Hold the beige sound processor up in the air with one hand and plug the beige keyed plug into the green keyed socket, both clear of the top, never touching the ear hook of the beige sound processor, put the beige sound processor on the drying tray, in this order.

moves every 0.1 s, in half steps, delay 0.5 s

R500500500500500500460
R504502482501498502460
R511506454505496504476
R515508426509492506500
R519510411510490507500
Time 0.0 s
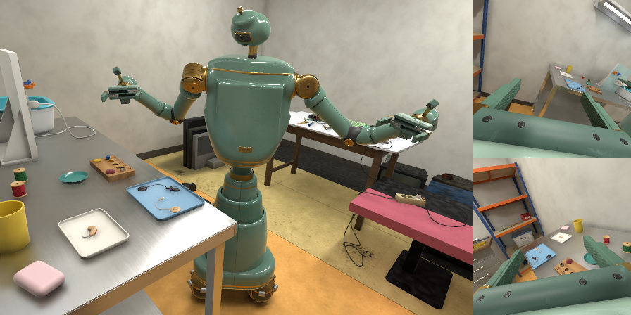C522 R394551510524507403403507477110e427586602 L631551460419506442442482579110e638580543

R520512403512490509500
R520514403512492509500
R520514403512492509500
R522512402510490507500
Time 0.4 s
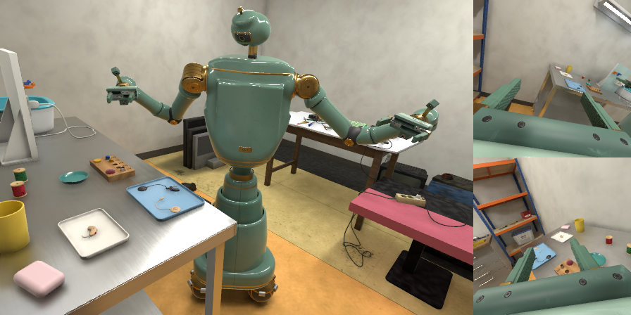C522 R396552503526510404404506474065e424585600 L631551460419506442442482579110e638580543

R520512403512490506500
R520512403513492508500
R520512403512492509500
R520510403512490509500
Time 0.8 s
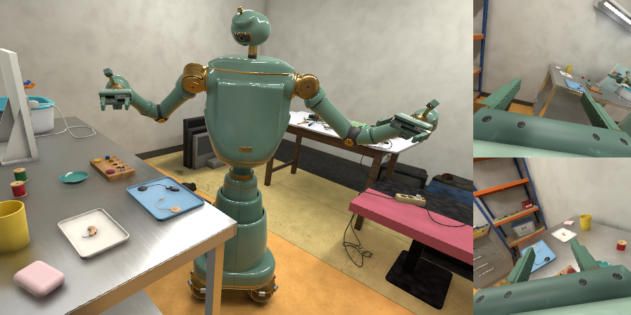C522 R400555483533519407406503467065e409581591 L631551459419506442442482579110e638580543

R519510404512490509500e455440409
R517512402512492509500
R516510414509494508500
R510508430508494507500
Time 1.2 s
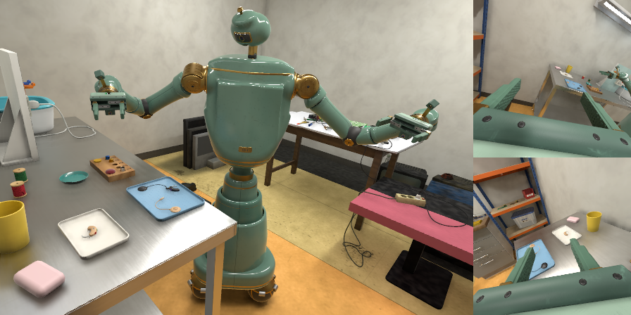C522 R405558459539530413409501459065e391570571 L631551459419506442442482579110e638580543

R503506440506496505500e492454439
R500506440508498504500e509498431
R504510435508496504500e526532414
R511512427508494504500e534532405
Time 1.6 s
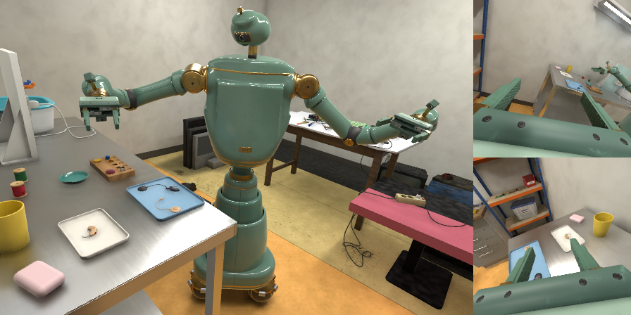C522 R409561440544539419412500453065e384560557 L631551459419506442441482579110e638580543

R515512416509492506500e544518395
R518512410510492507500e551502385
R520512406512490509500
R519514404513490508500
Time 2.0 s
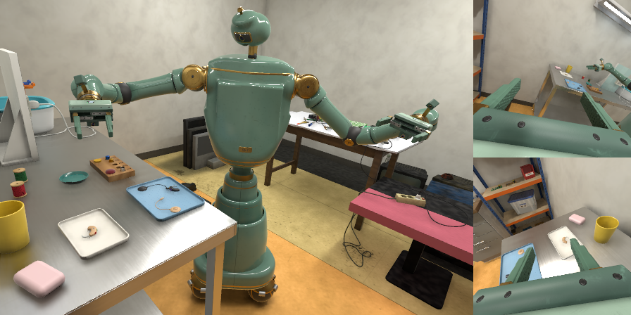C522 R410562427546545423414500449065e382551542 L631551460419506442442482579110e638580543

R517510412512492506500
R518508427509494506500
R512504456504496505500 L500498503
R505500484
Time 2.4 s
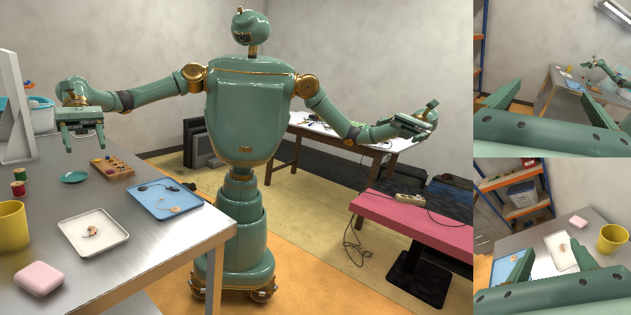C522 R414565408549552430418500443065e391555520 L631551459419506442441482579110e638580543

hold
hold
hold
R502508499e499504498 L502508499e508498511
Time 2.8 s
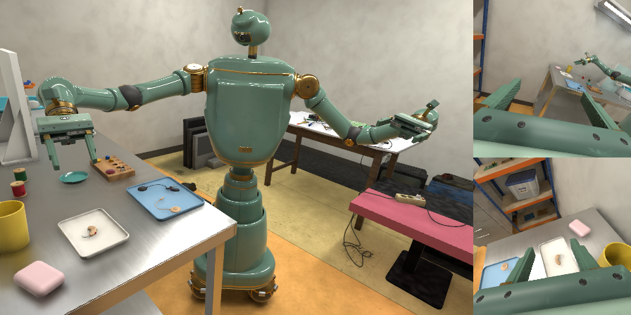C522 R418567391551560438422501437065e406546496 L631551459419506442441482579110e638580543

R499522498e494516499 L500520500e519500523
R499538498e487532500 L499536498e523510528
R499550498503500500500e482544503 L499550498e519520526
R499552498e481550504 L499552498e514528519
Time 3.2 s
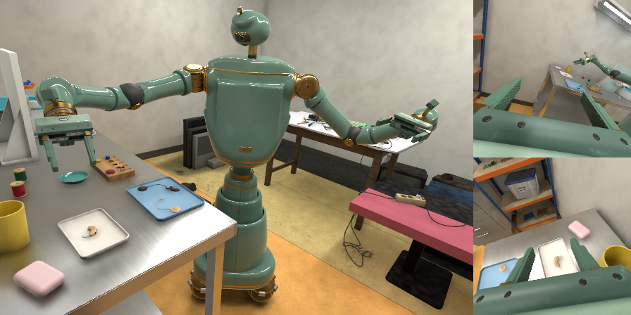C522 R418567390550560438422500437065e409544494 L631551460419506442442482579110e638580543

R500548500500500500500e481552504 L500548500e510532513
R500542500e481548504 L500542500e508532507
R501540502e481546504 L500540503e506532505
R501538502e482546503 L500540503e505532506
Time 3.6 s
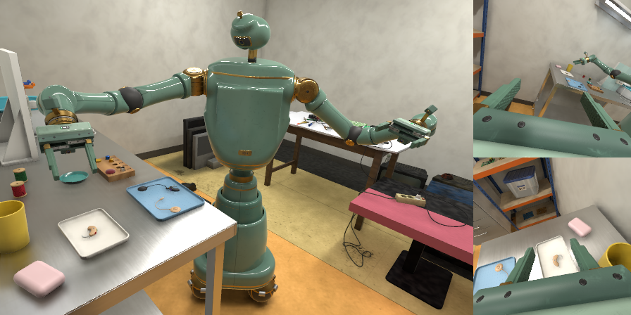C522 R418574389550560438422500437065e408548494 L631557459419507442442482579110e641581547

R498536501e482544503 L501538502e505532504
R498530501e481542504 L498532501e507532502
R500520503497500500500e481534504 L500522503e507528502
R502504503e486516505 L500508503e505512504
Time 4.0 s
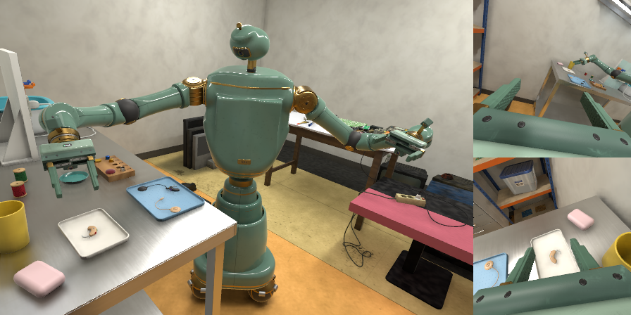C522 R418586389550561438422500437065e403561494 L631569459419507442441482579110e643590551

hold
R500496503 L500498503
hold
hold
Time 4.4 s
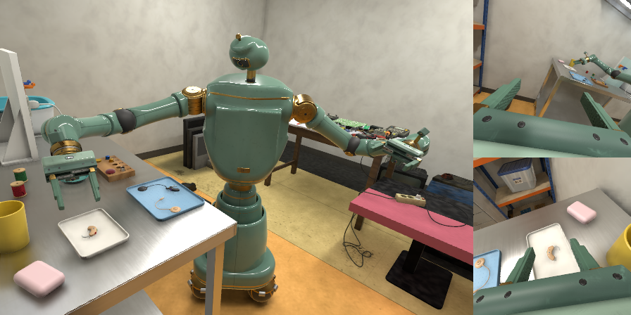C522 R418592389550561438422500437065e400568495 L631575459419507441441482579110e644595552

R508516501500492500460
R517532500500484500460 L500500503
R520540497500480500473
R519540498500482500500
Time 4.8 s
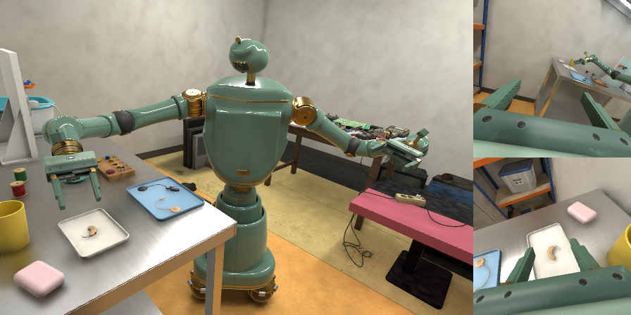C522 R418592390550560438422500437065e398570496 L631575459419506441441482579110e645596552

R516536498500490500500
R512532496500496500500
R508526497501498502500
R505522496
